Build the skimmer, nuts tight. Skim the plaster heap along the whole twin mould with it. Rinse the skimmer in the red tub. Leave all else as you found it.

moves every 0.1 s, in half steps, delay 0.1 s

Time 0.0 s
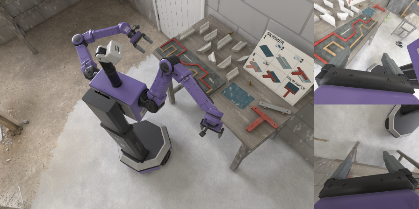C559 R530810379500600500415500552094e480732443 L437807546571552454450492414094e316783555

hold
R500494500 L500494500
R500482500e500482500 L500482500e500482500
R500464500e500464500 L500464500e500464500
R500446500e500448500 L500446500e500448500
R499434498e496440500 L500434500e500440500
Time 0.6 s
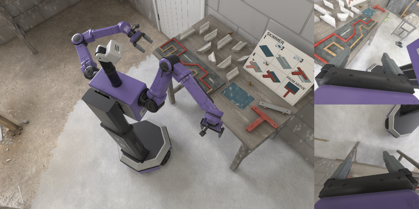C559 R530808379500600500415500552094e480730443 L437804546571552453450492414094e316781555

R500432500e496440500 L500432500e500438500
R500434500e497440499 L500434500e500440500
R500440500e500442500 L500440500e500442500
R500442500e500442500 L500442500e500442500
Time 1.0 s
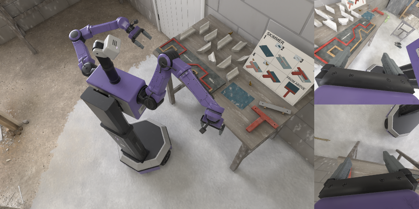C559 R530797379500600500415500552094e480721443 L437794546571552454450492414094e316772554

R500446500e502444499 L500446500e500444500
R500456500e504446500 L499456498e498448501
Re504462500 Le498464501
hold
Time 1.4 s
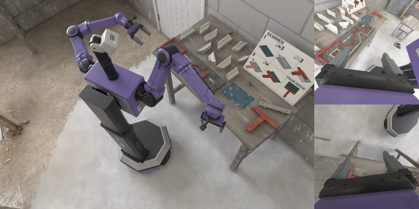C559 R530789379500600500415500552094e480712443 L437785546571552454450492414094e316763554

hold
hold
hold
hold
B500500494
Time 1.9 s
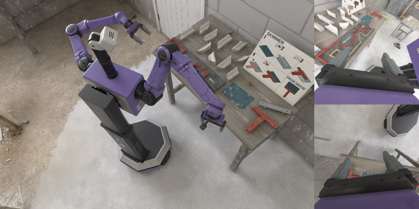C559 R530787379500600500415500552094e480710443 L437784546571552453450492414094e316760555

B501500483
B501500469
R501500497 B502500457
R500500496 L504500498 B502500447
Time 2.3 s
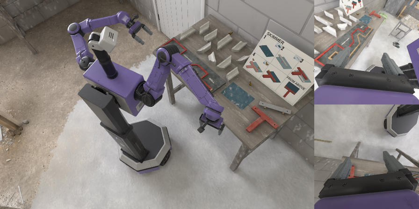C559 R527787373500600500417500556094e480710439 L442784544569552450446492416094e321760558

B502500439
R498500496 B503500432
L501498497 B503500426
B503500422
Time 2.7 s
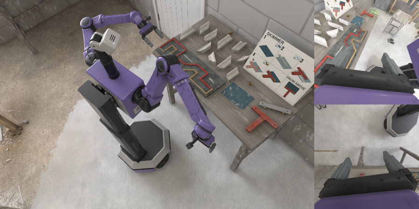C559 R513787350500600500428500570094e479710424 L460784534559552439432492427094e343760569

B503500421
B503500423
B503500426
B503500431
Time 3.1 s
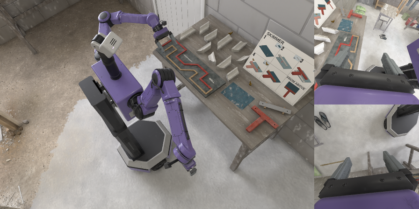C559 R489787325500600500446500584094e473710404 L480784516544552427417492445094e374760577

B503500438
B502500448
L499500503 B502500458
B501500469
